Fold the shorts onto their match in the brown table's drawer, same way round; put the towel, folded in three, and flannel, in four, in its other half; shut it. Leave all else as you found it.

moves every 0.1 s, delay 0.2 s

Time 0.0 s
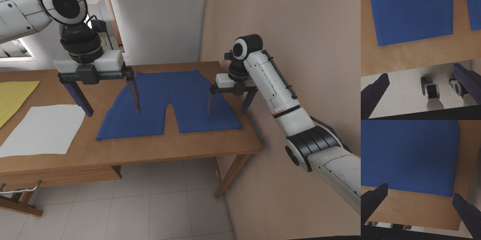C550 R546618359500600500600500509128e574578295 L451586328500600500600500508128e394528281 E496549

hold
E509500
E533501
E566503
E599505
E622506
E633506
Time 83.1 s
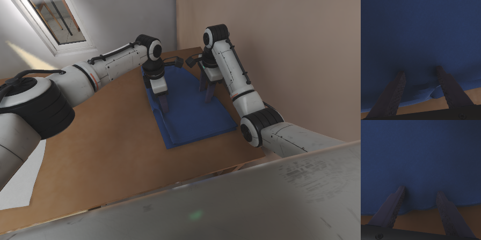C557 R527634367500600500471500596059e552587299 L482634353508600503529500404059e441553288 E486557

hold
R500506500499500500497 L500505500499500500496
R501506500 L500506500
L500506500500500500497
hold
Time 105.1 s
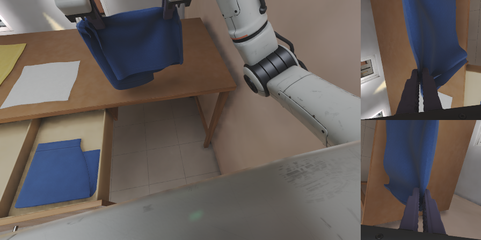C558 R490553372484579559477439575008e545557316 L446553359484579559523561424008e398513270 E486557

L498499499500499500500 B500500569
B500500574
R500499500 B500500578
B500500580
B500500581
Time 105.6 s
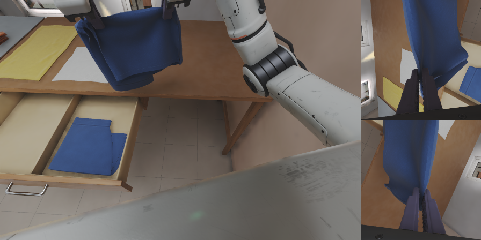C558 R489553372484579559477439575008e543557317 L445553359484579559523561424008e397513269 E486557

B500500580
R500499499 B500500579
B500500577
B500500573
B500500568
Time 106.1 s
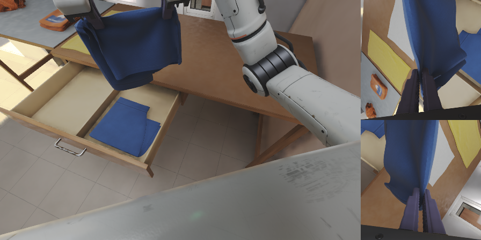C558 R489553372484579559477439575008e543557317 L445553359484579559523561424008e398513269 E486557

B500500563
R501499500 B500500556
L501500500 B500500549
R502500500 B500500540
B500500531
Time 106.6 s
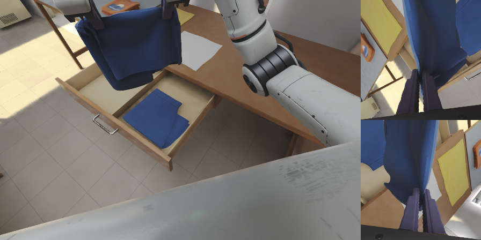C558 R489553372484579559477439575008e545556316 L445553359484579559523561424007e398513270 E486557

B500500522
R501499500 L501499500 B500500513
R502499500 B502500502
L501499500 B511500488
L501500501 B526499473
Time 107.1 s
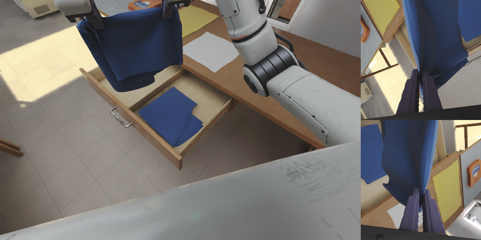C558 R490553372484579559477439575008e547557316 L446553359484579559523561424007e400513273 E486557

R501502503 L501502503 B541499459
R501503504 B551498449
L501501502 B557497443
R502499500 L501499500500501500500 B558497442
B554497445
